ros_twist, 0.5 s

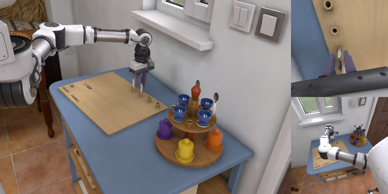R 818 152 73, 0 0 -100, -100 5 0, 23. Base. Camera 96 -630 644, 59 62 -51, 73 -68 3

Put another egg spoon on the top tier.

twist: {linear: {x: 0.000, y: 0.000, z: 0.010}, angular: {x: 0.00, y: 0.00, z: 0.00}}
gripper: {position: 0.000}
cmd_vel: {linear: {x: 0.000, y: 0.000}, angular: {z: 0.000}}
